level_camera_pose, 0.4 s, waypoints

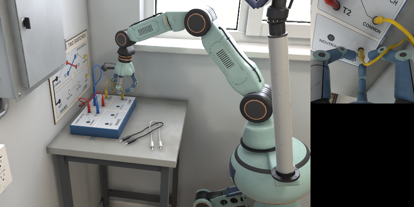R -144 586 1368, -10 99 2, 24 0 97, 27, tips 0 -22 133, 19 11 133, -19 11 133. Base. Camera 1465, 1 43 90, 100 -1 0
R464646592490599502524500597027t500500500i500500500m500500500 B500500500

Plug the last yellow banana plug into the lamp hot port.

R464646592490599502524500597016t500507500i494497500m506497500
